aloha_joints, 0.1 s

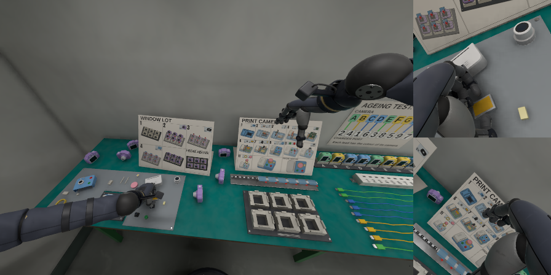R joints -4 119 20 126 95 -58 50, 451 -308 387, 0 0 -100, 100 0 0, 96, tips 15 -12 123, 21 106 124, 4 106 125, -13 107 122, -28 104 102. L joints 61 55 -102 113 16 -55 96, 475 205 1, 1 -11 -99, -100 -8 0, 17, tips 18 -24 107, 17 -70 108, 7 -43 74, -10 -40 66, -21 -39 59. Torso joints 740. Base. Camera 134 -10 657, 76 -8 -65, -11 -99 0
[1.061, 0.956, -1.788, 1.980, 0.273, -0.963, 1.675, 0.18, 0.018, -0.024, 0.107, 0.017, -0.070, 0.108, 0.007, -0.043, 0.074, -0.010, -0.040, 0.066, -0.021, -0.039, 0.059, -0.066, 2.075, 0.345, 2.199, 1.650, -1.012, 0.868, 1.00, 0.015, -0.012, 0.123, 0.021, 0.106, 0.124, 0.004, 0.106, 0.125, -0.013, 0.107, 0.122, -0.028, 0.104, 0.102, 0.740, 0.000, 0.000, 0.000]

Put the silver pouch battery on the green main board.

[1.061, 0.957, -1.788, 1.981, 0.273, -0.963, 1.674, 0.11, 0.018, -0.029, 0.107, 0.017, -0.065, 0.108, 0.007, -0.043, 0.075, -0.010, -0.040, 0.065, -0.021, -0.040, 0.059, -0.065, 2.075, 0.346, 2.199, 1.651, -1.012, 0.868, 1.00, 0.015, -0.012, 0.123, 0.021, 0.106, 0.124, 0.004, 0.106, 0.125, -0.013, 0.107, 0.122, -0.028, 0.104, 0.102, 0.740, 0.000, 0.000, 0.000]
